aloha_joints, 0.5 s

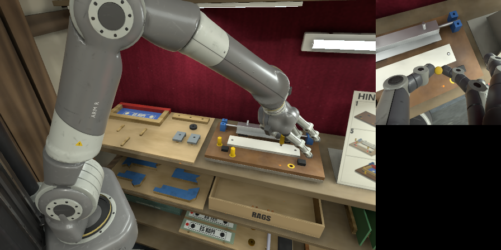R joints 24 19 14 107 8 28 43, 698 -76 119, 53 8 -84, 26 -96 7, 10, tips 0 -19 176, 30 95 176, 0 15 177, -30 95 176. Torso joints 628. Camera 116 -448 582, 42 73 -54, 85 -52 -5
[0.412, 0.325, 0.250, 1.875, 0.136, 0.497, 0.753, 0.07, 0.000, -0.019, 0.176, 0.030, 0.095, 0.176, 0.000, 0.015, 0.177, -0.030, 0.095, 0.176, 0.628]

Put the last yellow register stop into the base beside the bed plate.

[0.537, 0.432, 0.291, 1.825, 0.207, 0.476, 0.575, 0.00, 0.000, -0.010, 0.172, 0.030, 0.095, 0.176, 0.000, 0.002, 0.171, -0.030, 0.094, 0.177, 0.628]
